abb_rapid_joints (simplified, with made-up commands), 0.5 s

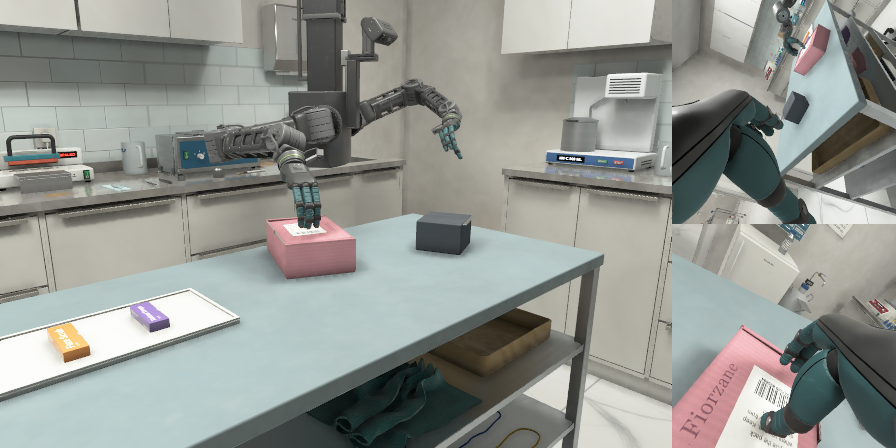R joints 102 137 -94 104 59 -51 32, 195 -821 97, 13 -18 -98, 52 -83 22, 59, tips 16 11 124, 21 85 125, 4 84 125, -12 85 122. L joints 120 42 -118 114 -18 22 85, 475 -27 181, 38 -45 -81, 34 88 -33, 96, tips 15 12 123, 21 -106 124, 4 -106 125, -13 -107 121. Torso joints 265. Base. Camera 531 -1852 356, -25 94 -24, 97 26 -1
T_ROB_R: MoveAbsJ [101.6,137.5,-94.1,104.5,59.0,-51.2,32.3], v10, fine, tool0;
T_ROB_R: g_MoveTo 58.8;
T_ROB_R: Set_thumb [15.6,10.8,124.4];
T_ROB_R: Set_index [21.3,84.9,124.8];
T_ROB_R: Set_middle [3.9,84.4,125.2];
T_ROB_R: Set_ring [-12.4,84.6,121.6];
T_ROB_L: MoveAbsJ [119.6,41.9,-118.4,113.7,-17.8,21.6,84.8], v10, fine, tool0;
T_ROB_L: g_MoveTo 96.0;
T_ROB_L: Set_thumb [15.1,12.4,122.9];
T_ROB_L: Set_index [20.9,-105.6,124.2];
T_ROB_L: Set_middle [4.0,-106.1,125.1];
T_ROB_L: Set_ring [-12.6,-107.1,121.5];
Set_torso [265.0];
Set_base [0.0,0.0,0.0];

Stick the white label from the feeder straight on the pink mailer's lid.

T_ROB_R: MoveAbsJ [101.9,137.8,-95.0,104.7,58.0,-50.5,32.9], v10, fine, tool0;
T_ROB_R: g_MoveTo 65.4;
T_ROB_R: Set_thumb [14.6,4.2,124.4];
T_ROB_R: Set_index [21.3,84.7,124.8];
T_ROB_R: Set_middle [3.9,84.4,125.4];
T_ROB_R: Set_ring [-13.1,84.3,122.2];
T_ROB_L: MoveAbsJ [119.7,42.1,-118.5,113.8,-17.8,21.7,84.8], v10, fine, tool0;
T_ROB_L: Set_thumb [15.0,11.6,123.2];
T_ROB_L: Set_index [21.5,-104.9,124.3];
T_ROB_L: Set_middle [4.1,-105.5,125.5];
T_ROB_L: Set_ring [-12.6,-106.8,121.7];
Set_base [-0.1,-0.1,0.0];
